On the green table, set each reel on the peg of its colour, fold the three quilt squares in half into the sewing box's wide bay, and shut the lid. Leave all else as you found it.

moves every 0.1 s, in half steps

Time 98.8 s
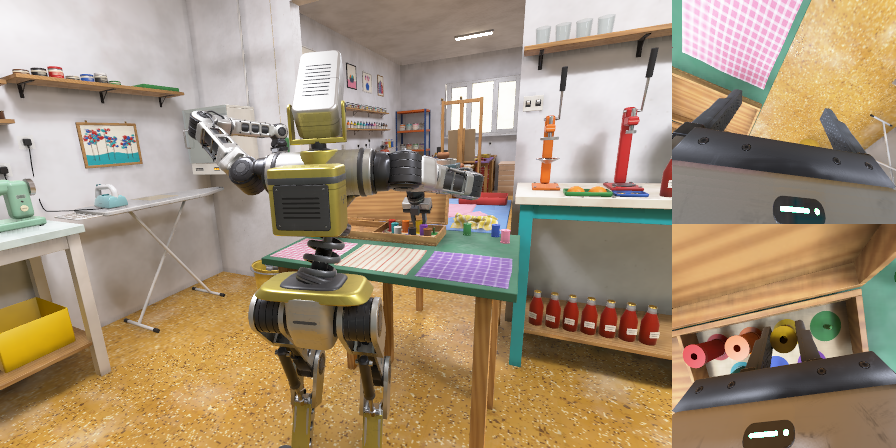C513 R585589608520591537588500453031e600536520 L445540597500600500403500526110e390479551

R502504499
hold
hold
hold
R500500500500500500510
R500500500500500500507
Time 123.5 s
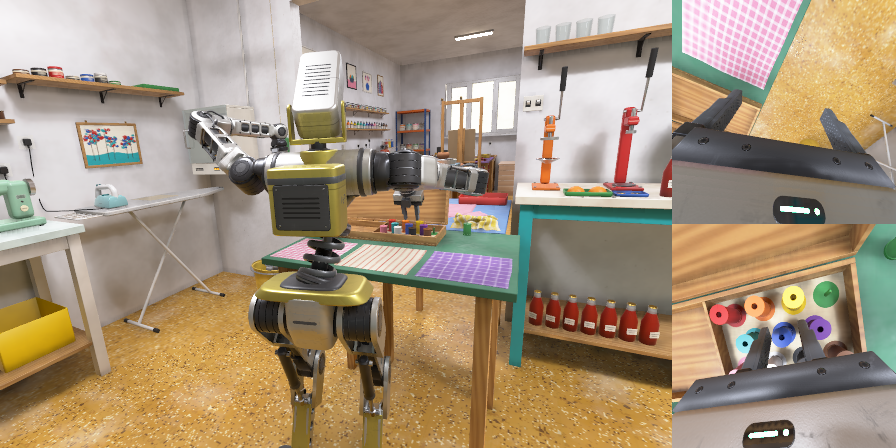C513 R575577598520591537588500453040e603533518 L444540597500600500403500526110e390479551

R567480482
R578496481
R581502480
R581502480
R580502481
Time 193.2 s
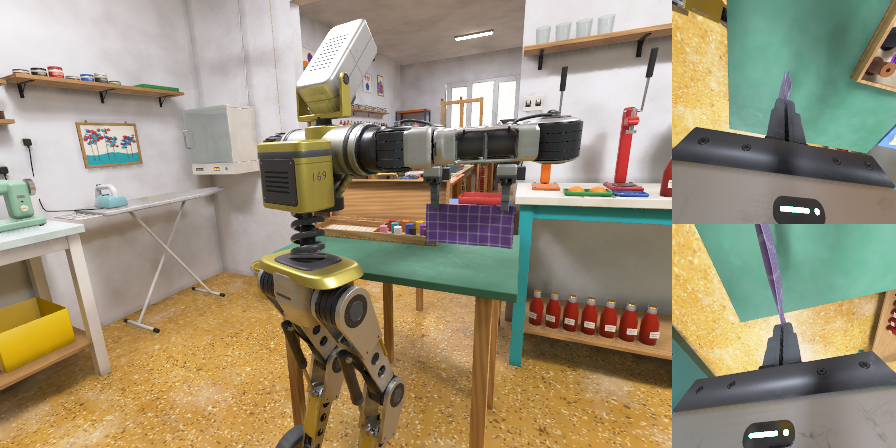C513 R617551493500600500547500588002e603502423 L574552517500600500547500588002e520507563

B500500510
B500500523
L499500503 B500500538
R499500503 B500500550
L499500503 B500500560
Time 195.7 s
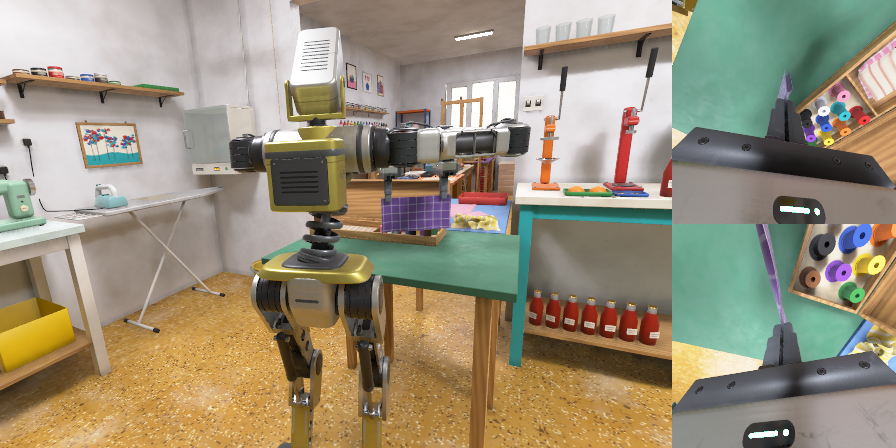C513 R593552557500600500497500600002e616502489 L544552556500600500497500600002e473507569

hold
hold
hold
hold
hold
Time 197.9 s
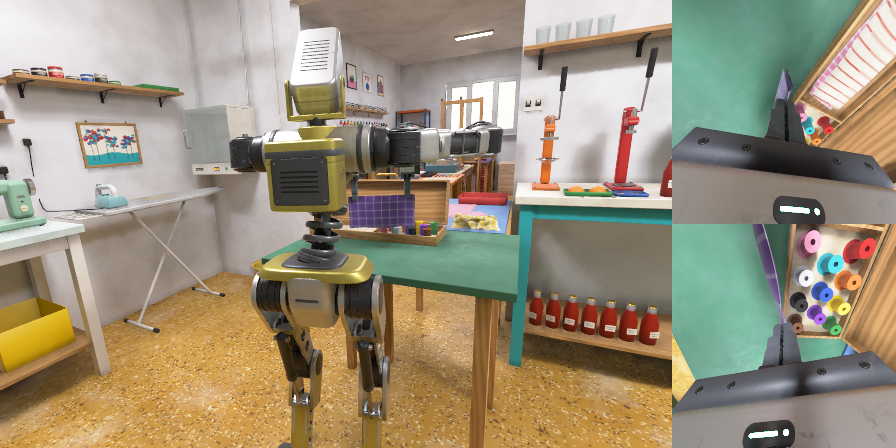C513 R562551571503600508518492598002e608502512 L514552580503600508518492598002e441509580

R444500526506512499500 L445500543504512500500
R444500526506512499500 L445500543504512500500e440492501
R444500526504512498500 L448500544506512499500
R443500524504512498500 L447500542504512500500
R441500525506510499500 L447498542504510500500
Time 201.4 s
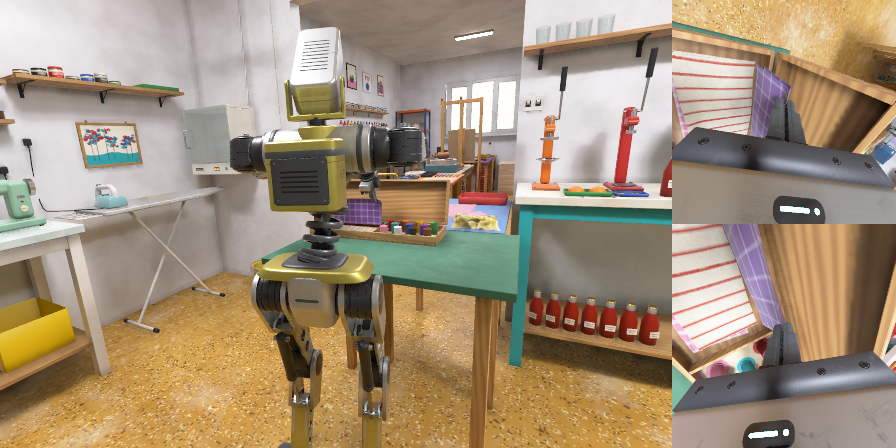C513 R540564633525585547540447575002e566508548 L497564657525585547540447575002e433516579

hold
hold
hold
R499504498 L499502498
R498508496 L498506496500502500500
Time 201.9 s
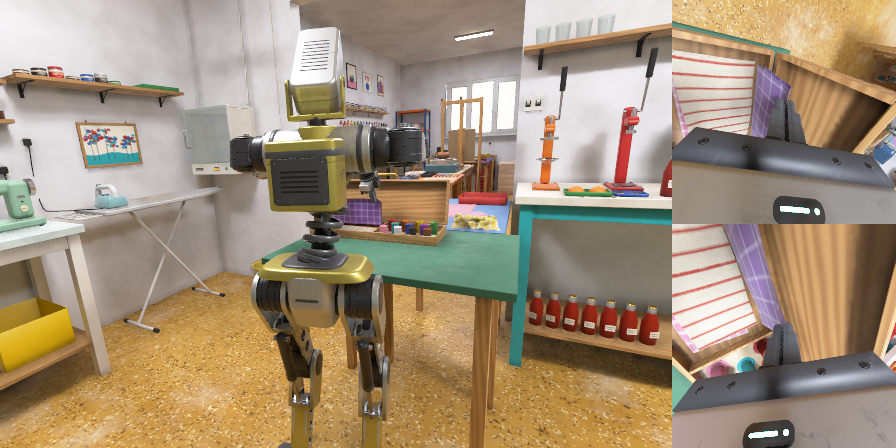C513 R540564633525585547540447575002e566508548 L497564656525585547540447575002e432516579

R496514493498500501500 L496514493
R495518489 L495520489
R493520486 L492522484
R489522483 L491520482
R488522481 L490520480498500501500e479502497
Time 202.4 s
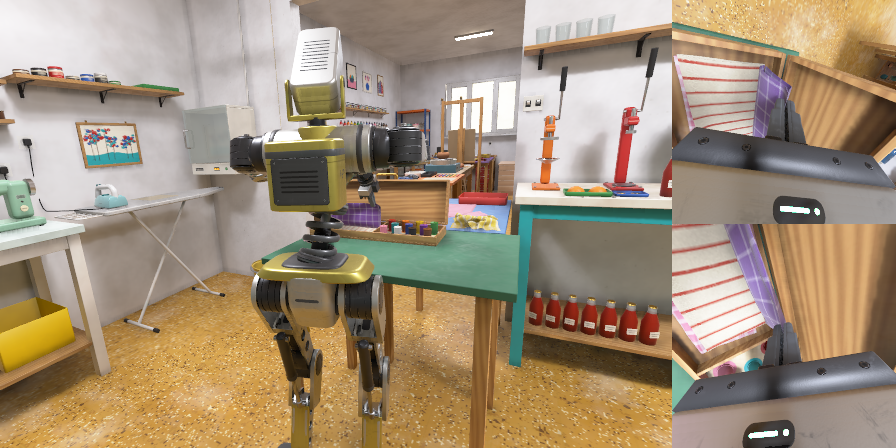C513 R538569630525585546540447575002e567510547 L495569653525585547540447574002e428519578

R490520480498500501500 L488522479
R490520480 L489520479
R488520479 L489522479
R488520479 L488520481498500501500
R490520480 L488520481
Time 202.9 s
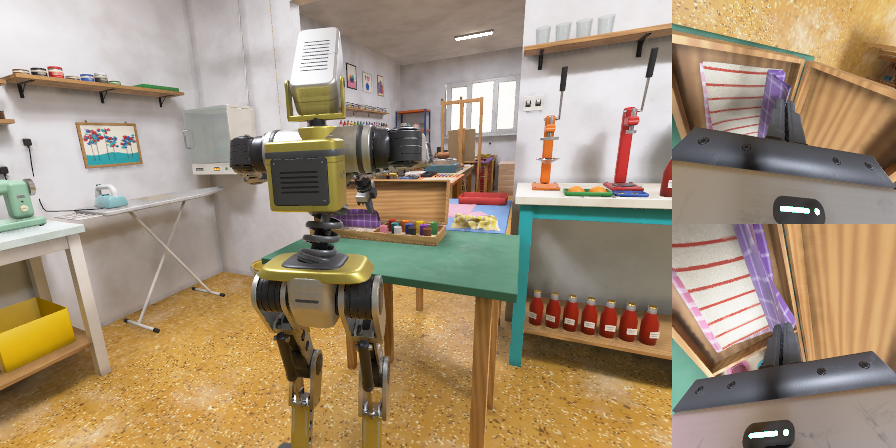C513 R535575624524585546540448575002e569512546 L492575647525585546541448575002e422521577

R490520480498500501500 L490520480
R489520479 L490520480
R489520479498500501500 L490520480498500501500
R490522480 L488522479
R490520480498500501500 L488522479498500501500
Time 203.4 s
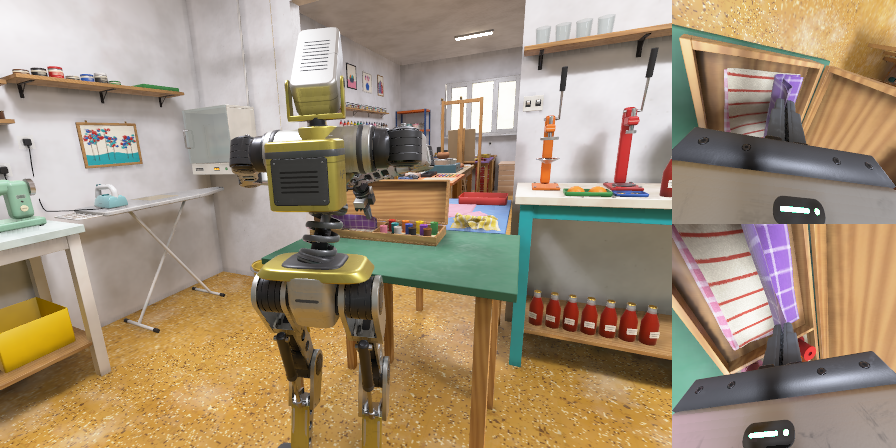C513 R532580619524586545541449576002e570515546 L489580642524586545541449576002e418523575

R488520479 L490520480
R488520481498502501500 L490520480498500501500
R488522481 L490520480
R488522479498500501500 L488520481498500501500
R489520479 L488520481
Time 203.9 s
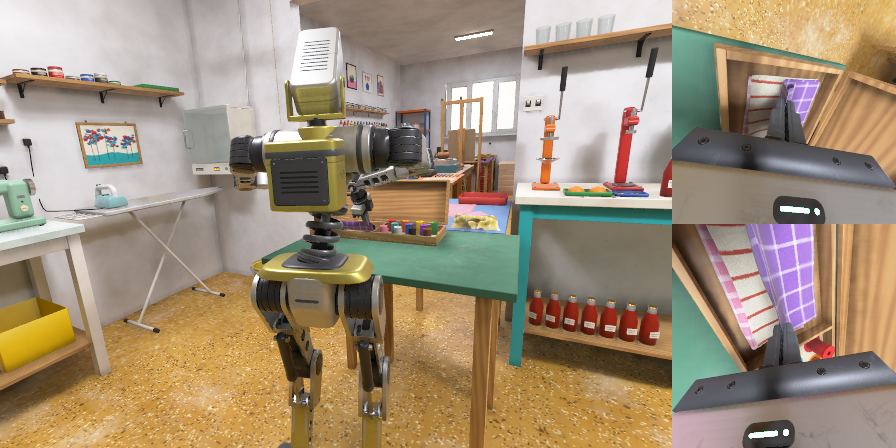C513 R529586613523587543542451577002e570518545 L486586637523587544541451576002e414526574

R491518482498500501500 L490520480498500501500
R493516486 L492518484
R492512488 L494512487
R496508491 L495508494
R498504496 L496504497
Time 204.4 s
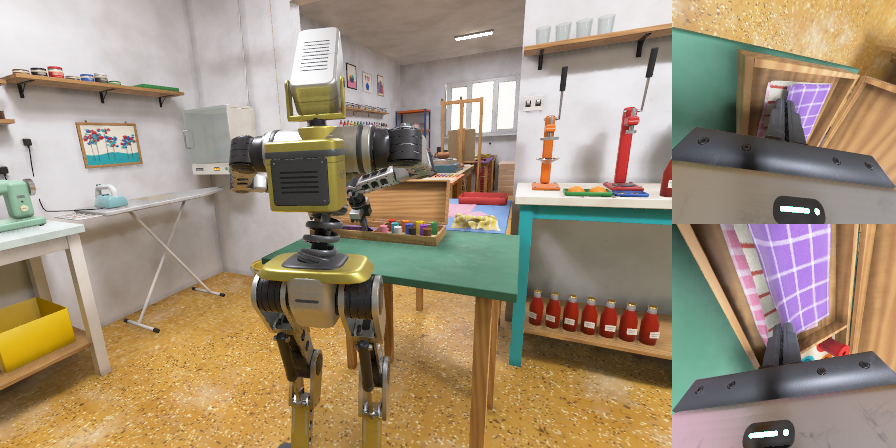C513 R527590610523588543542452577002e570520545 L484590633523587543541451577002e411527572

hold
hold
hold
R500500500500500500513 L502500499500500500513
hold
hold
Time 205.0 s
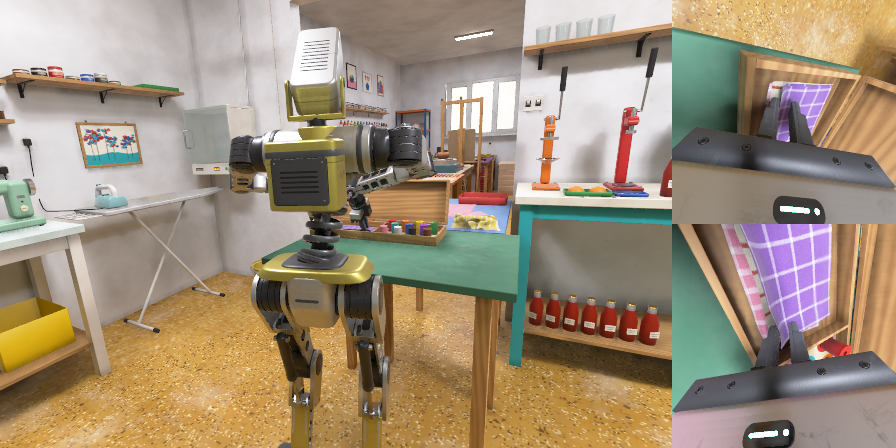C513 R527590609523588542542452577015e570520545 L484590633523587543541451577015e411528572

hold
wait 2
R498498496 L499496498
R497492495 L496492497
R496486491 L494486492
R494482487 L492482488
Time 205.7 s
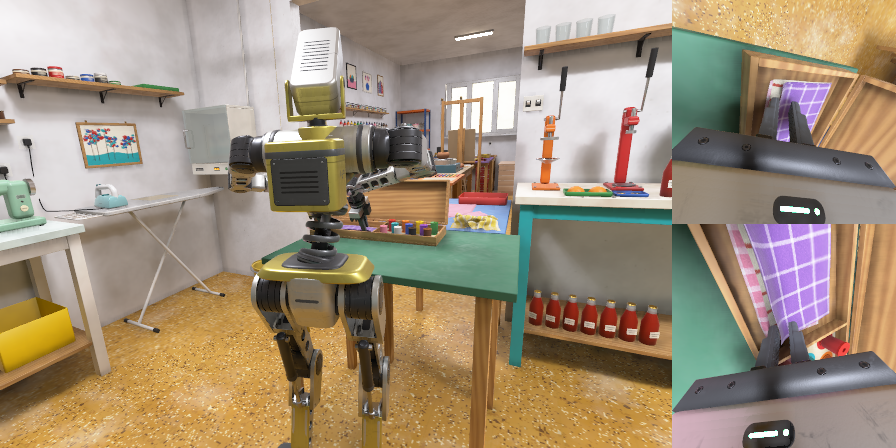C513 R527588608523588543542452577015e570519545 L483588631523587543541451577015e410527572

R492478484500498500500 L491476487
R492474484500498500503 L492474484498500501503
R492474484 L490474485
R490474485 L492474484500500500505
R490472485 L492474484
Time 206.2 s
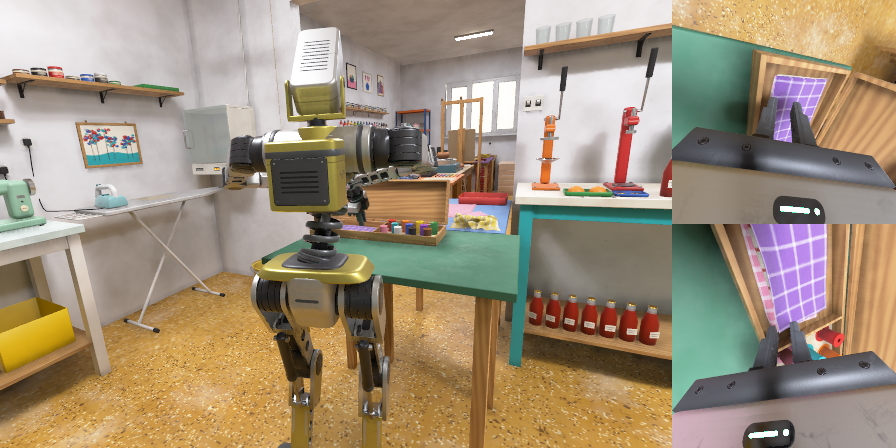C513 R524581603522588543541452577018e572516544 L481581627523588543542452577020e405524571

R492472484500500500504e500476504 L492474484
R493474486e500478504 L490474485
R493474486e503486501 L490474485500500500503e482484495
R493476486 L493474486e485482496
R494478487 L494478487e490484498
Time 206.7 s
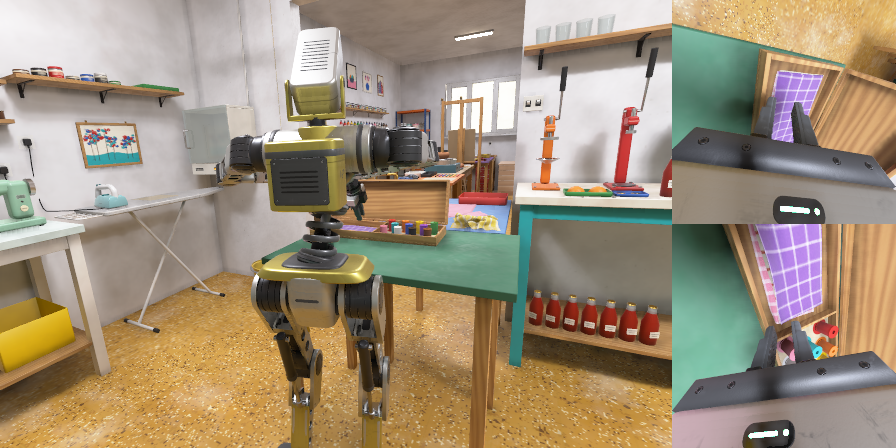C513 R522574599522587543541452577022e573511545 L479573623523587543542451577023e400520570

R496486491 L496486491
R497490495500500500503 L497490495
L499496498
hold
R500500500
L500500500
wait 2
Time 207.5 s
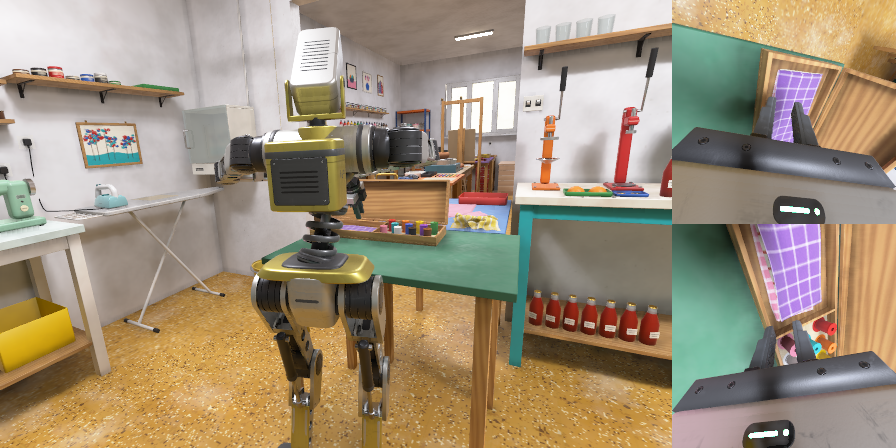C513 R521572598522588543541452577025e573510545 L478572622523588543542452577023e399519569

R503492505 L496498497498500501500
R508482512501500497500 L494496492
R516466519503500496500 L488494486496500502500
R521452525505500497500 L483492479493500504500
R525442532507500496500 L481490476493500504500
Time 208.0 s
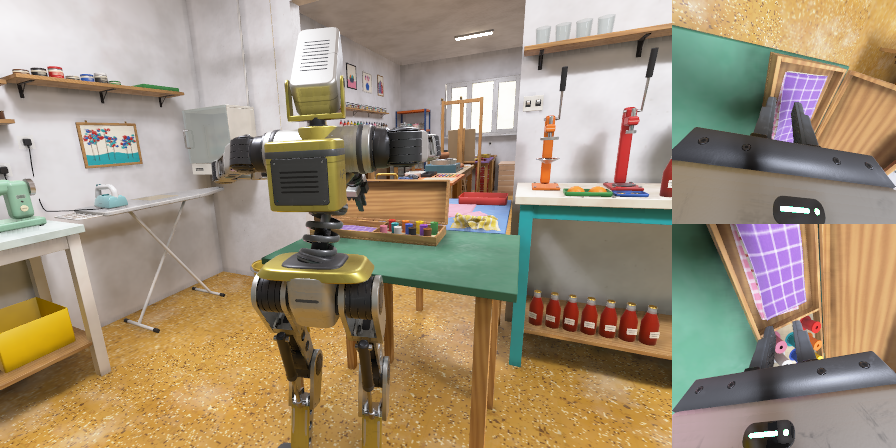C513 R524565602524586545540449576025e575506545 L475571619521589540542455579023e397518568

R527436536507500496500 L480488474493500504500
R529434535507502496500 L478488473491500504500
R529436535507502496500 L478488473491500504500
R529436537507500496500 L477488471491500504500
R531436540506500495500 L477488471491500504500
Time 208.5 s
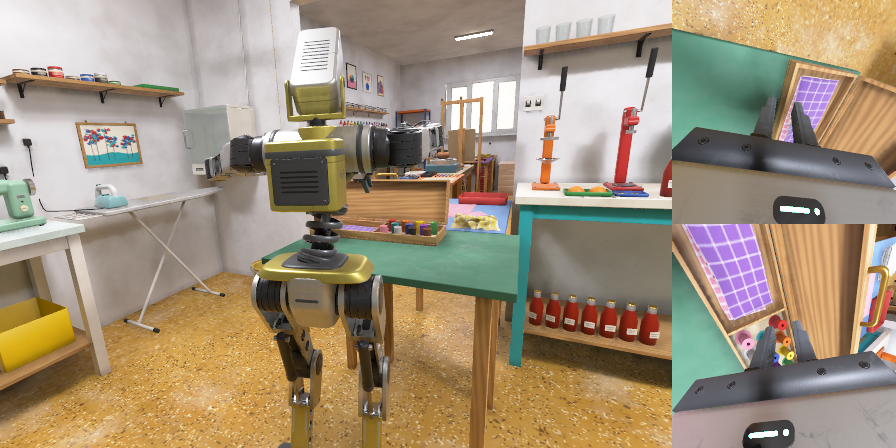C513 R533546613528582551539442572025e577498543 L469567610517593532544463582023e393515566

R533442544508500494500 L478488473491502504500
R535448547509500496500 L476488474491500504500
R538456555507500496500 L478488473491500504500
R540464558505500497500 L477488471491500504500
R541472560505500497500 L479488470491500504500
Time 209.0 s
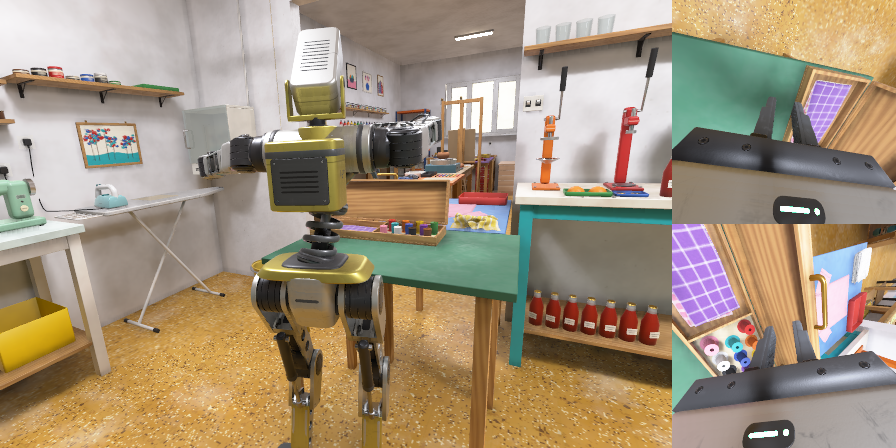C513 R543533628531578555537437568025e575493543 L462564603514596524546472584023e388513563

R544478561505500497500 L478488473491500504500
R540482558505500497500 L479490475492500506500
R535486552505500497500 L482492478494500505500
R525490537 L488494484495500503500
R514494524 L491496491
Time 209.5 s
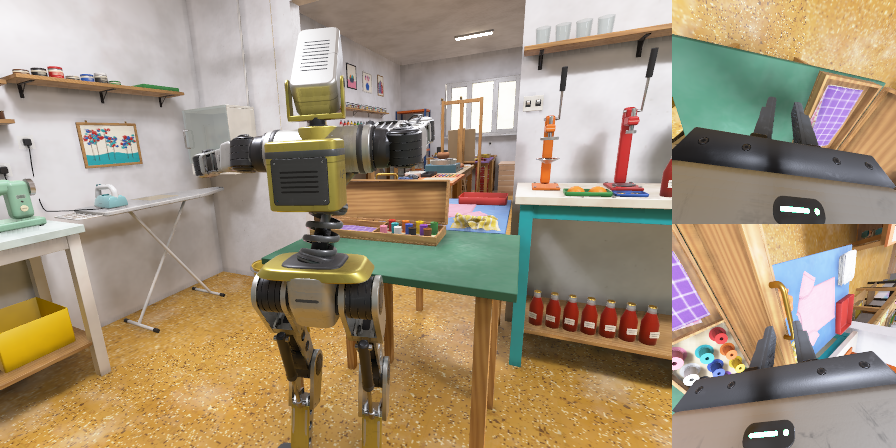C513 R553529641532575558536434566025e570492546 L458561597510598519547479586023e385511561

R506498513502500499500 L496498496498500501500
R502500504
hold
hold
R501502502
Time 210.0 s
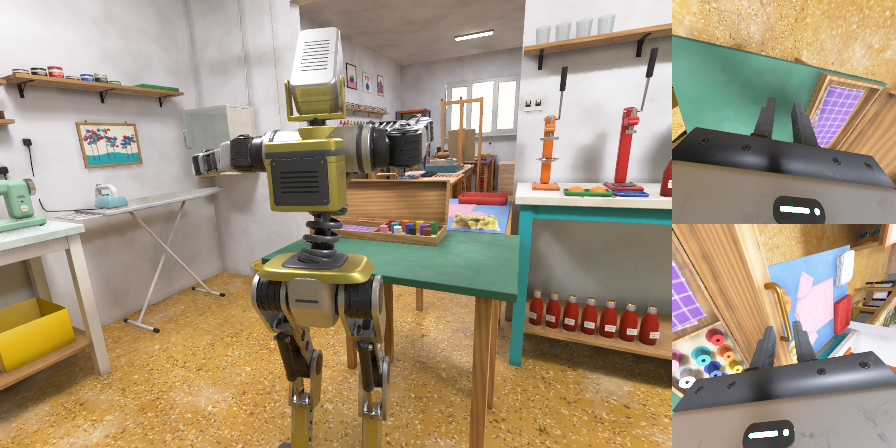C513 R553529642532575558535433566025e569493546 L457561597510598518547479586023e385511560

R503506505
R504510509499498503500
R506514513499498503496
R508516516498500501500
R509518518496500502500
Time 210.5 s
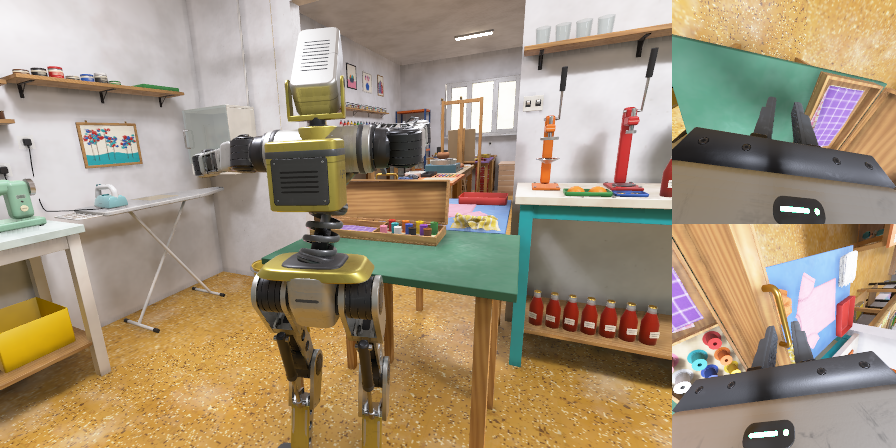C513 R555532645531576557536435567021e567494547 L457561597510598518547479586023e385511560

R509518518
R510520515
R509520513
R508516512
R504512509
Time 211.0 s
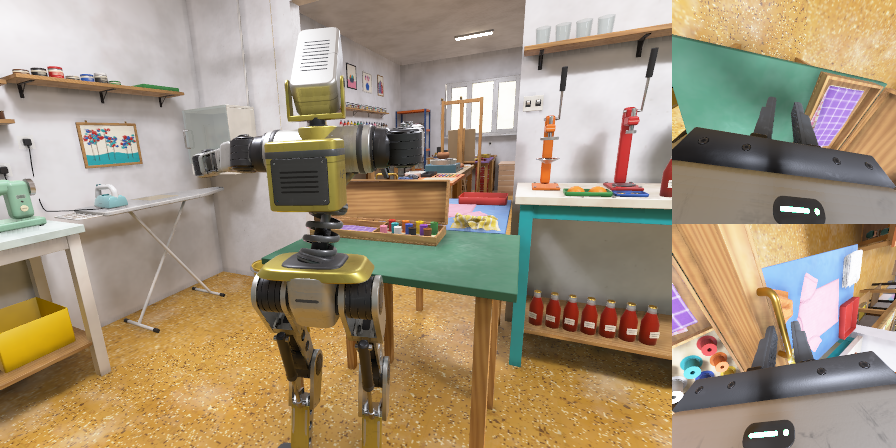C513 R557537649530576557536436567021e563498549 L457561597510598518547479586023e385511560

R502508508
hold
hold
hold
R502500499500500500497
hold
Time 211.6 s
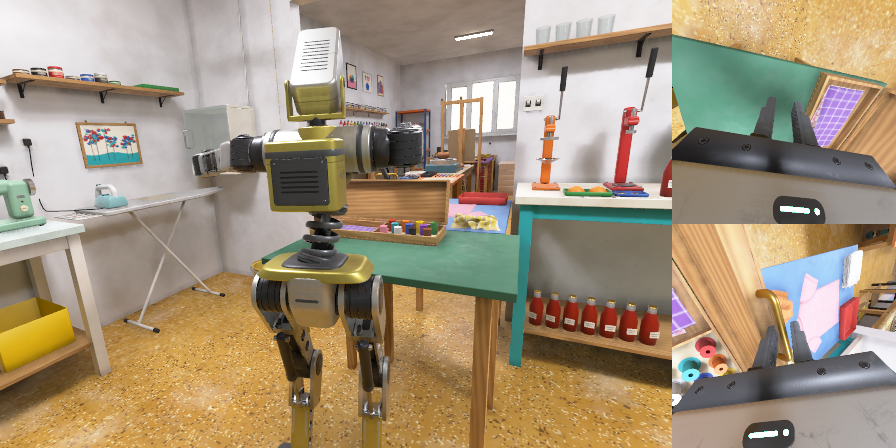C513 R557538650530576557536435567018e562498549 L457561597510598518547479586023e385511560

R500500500500500500497
R500500500500500500497
R500500500500500500497
R500500500500500500497
R500500500500500500497
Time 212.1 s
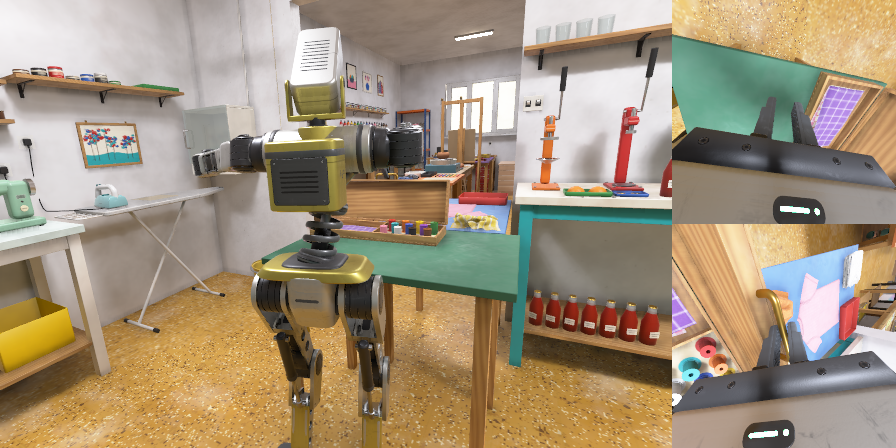C513 R557538649530576557536436567011e562498549 L457561597510598518547479586023e385511560

R500500500500500500497
hold
R501498502500500500497
hold
hold
R498496496
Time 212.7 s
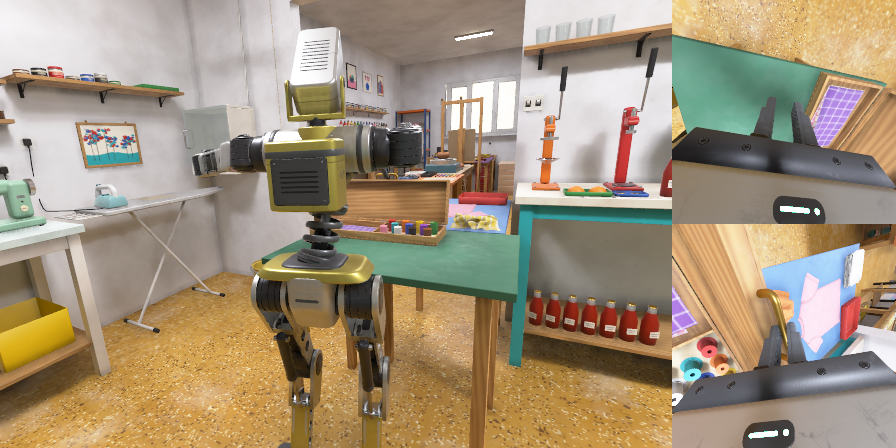C513 R557538649530577557537436567010e562498549 L457561597510598518547479586023e385511560

R496492491501498497500
R488490481
R483488470503500496500
R480488463
R478490460503498496500
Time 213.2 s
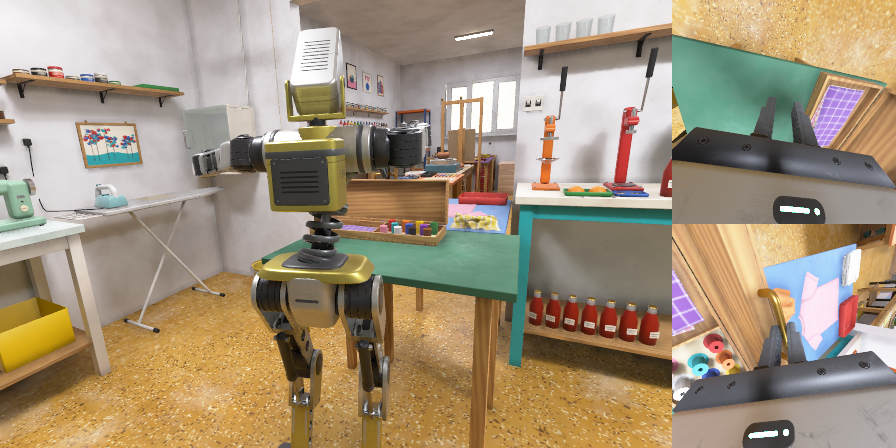C513 R554537644531575558536434566010e569497547 L458561597510598518547479586023e385511560

R477494458
R477496458501498497500
R477498458501498497500
R479500457501498497500
R479504457
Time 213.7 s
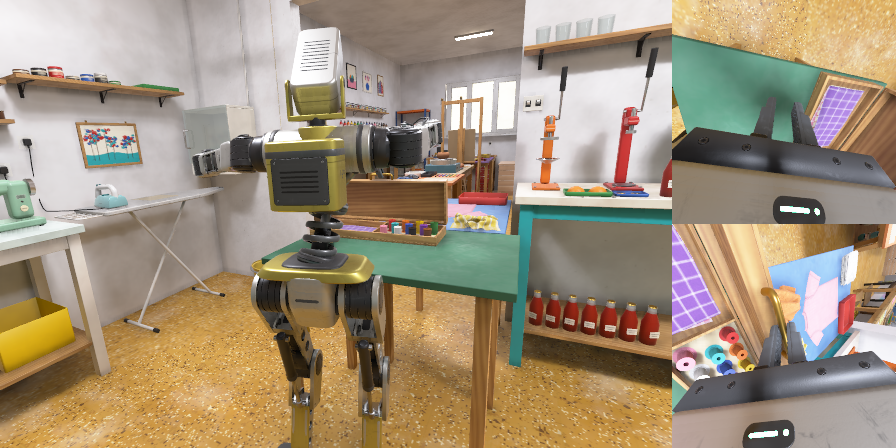C513 R548536632532573560535432564010e576495543 L457561597510598518547479586023e385511560

R479506457501500497500
R480510459501500497500
R480512461501500497500
R480516461
R480518461499498498500
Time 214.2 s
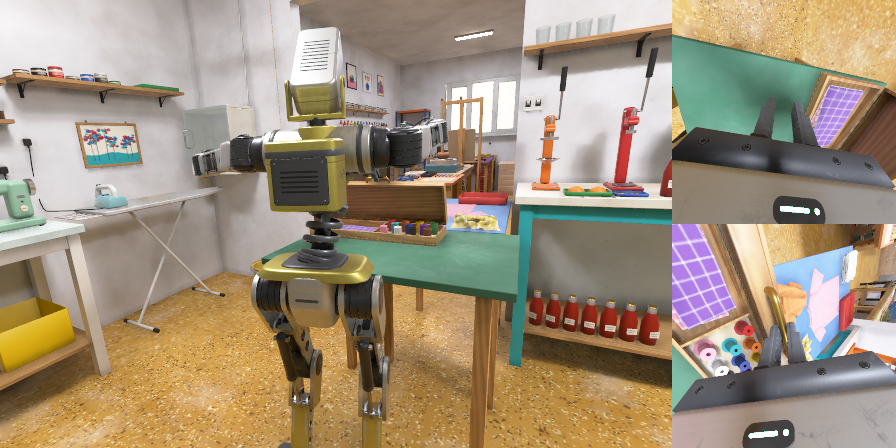C513 R542539622533571562534430562010e580495541 L457561597510598518547479586023e385511560

R480520461501498497500
R481522462501500497500
R482526464
R483526466499500498500
R485528470501500497500
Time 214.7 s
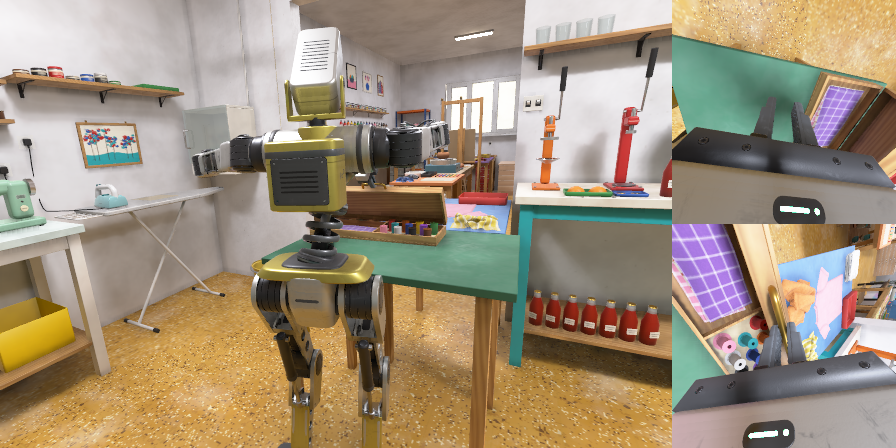C513 R537544611534569564533428561010e581497541 L457561597510598518547479586023e385511560

R489524474
R493520481
R496514488499500498500
hold
R502504499
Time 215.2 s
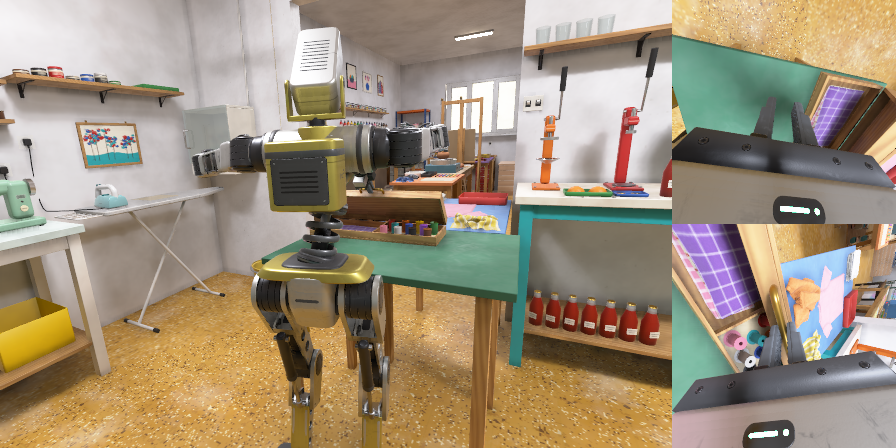C513 R534548607534568565532427560010e580499541 L457561597510598518547479586023e385511560

hold
hold
R502508499497500499500
R500512496
R497518490
R496522488
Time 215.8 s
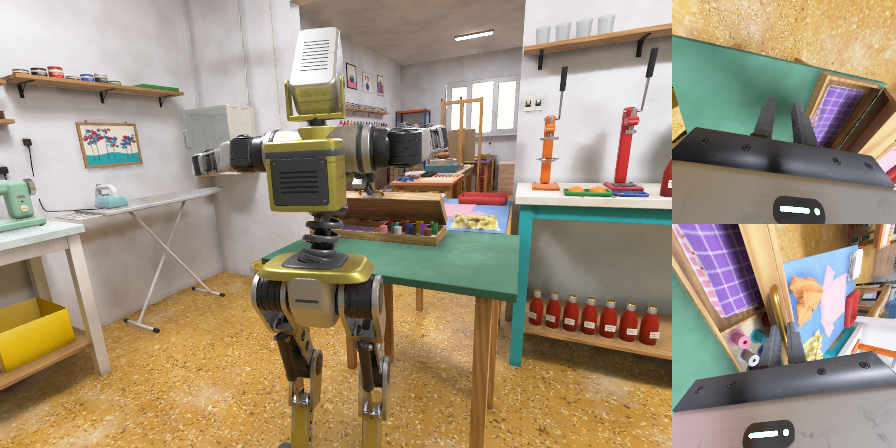C513 R533550605534568564532427560010e580500542 L457561597510598518547479586023e385511560

R495526485
R493530481499500498500
R491536478501500497500
R491538478
R492538479501500497500
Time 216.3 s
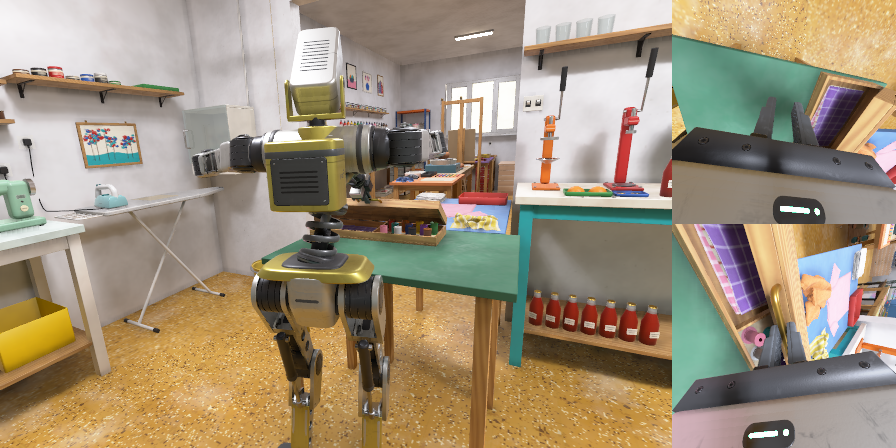C513 R530558599535567565532426559010e579504543 L457561597510598518547479586023e385511560

R494540479501500497500
R495540480501500497500
R496542482501502497500
R496542484501502497500
R496542484501500497500e485516505
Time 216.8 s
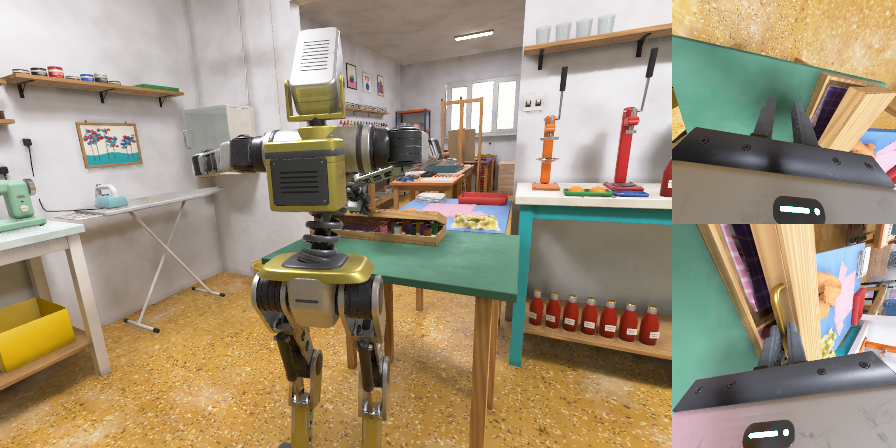C513 R527569594536565567531424558010e576511544 L457561597510598518547479586023e385511560

R497542486503500496500e479510508
R498542487e482502509
R499540489502502499500e481508507
R500538491
R501534493
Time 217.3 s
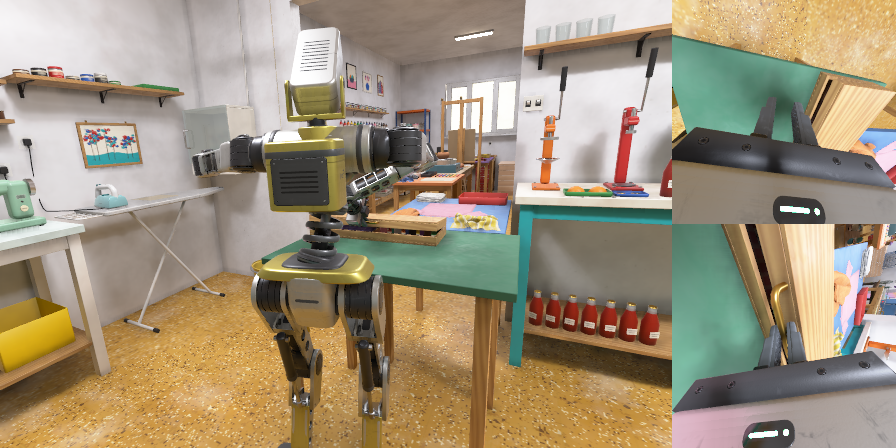C513 R526580591536563569530422556010e571514545 L457561597510598518547479586023e385511560

R502526495499502498500
R503518496
R504512498
R504508498500500500500
hold
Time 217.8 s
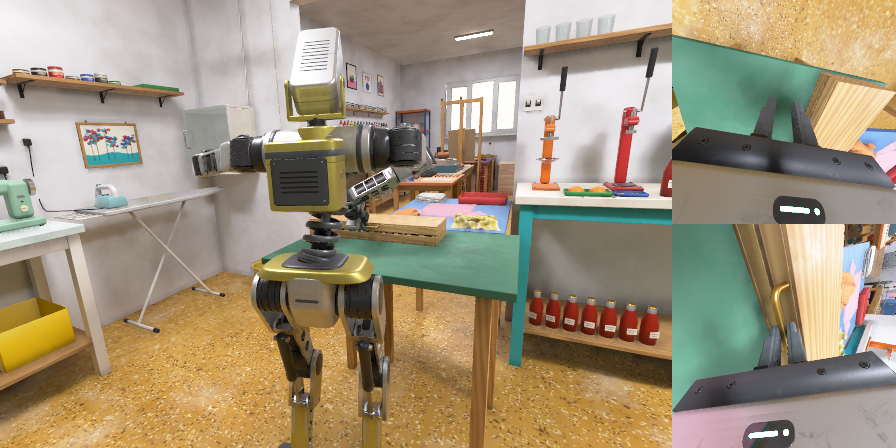C513 R525583590537563569529422555010e570517545 L457561597510598518547479586023e385511560

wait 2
R504500500500502500500
R504500500502504499500
R504502500
R504504500
R504504500
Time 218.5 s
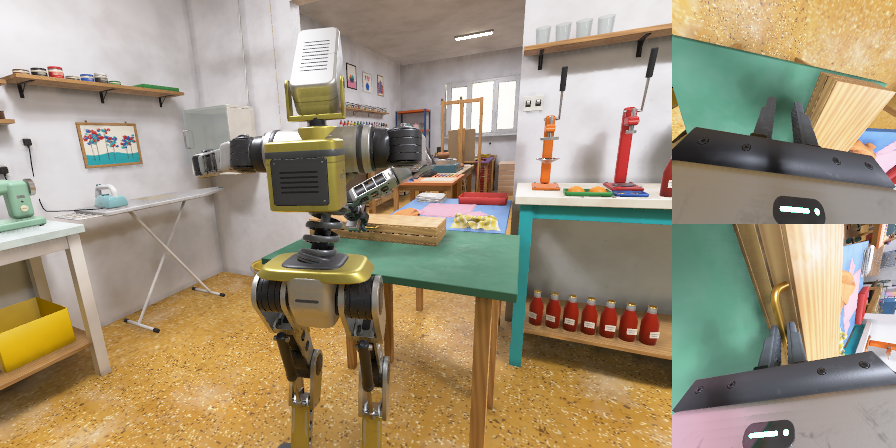C513 R525584590537562569529422555010e569517545 L457561597510598518547479586023e385511560

R504506500
hold
R503504501
R503504501
R504506500
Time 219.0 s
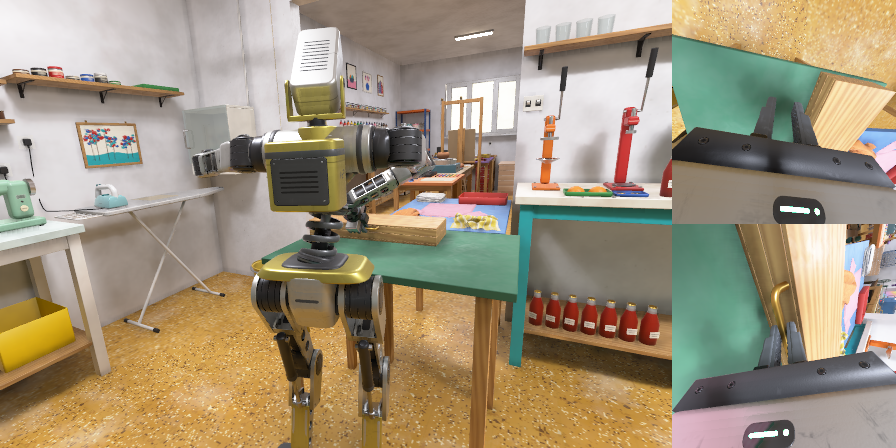C513 R525585590538562569529421555010e569518545 L457561597510598518547479586023e385511560

R504508498
R502498499500500500500
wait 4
R502498499500502500500
R500498500500500500500
hold
hold
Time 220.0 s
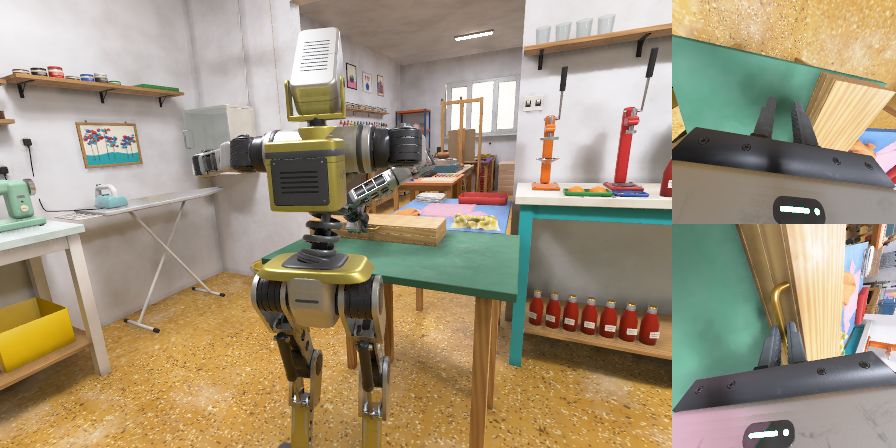C513 R525585590537562569529421555010e569518545 L457561597510598518547479586023e385511560

hold
R500500500500500500509
hold
hold
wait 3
R500496496500502500500
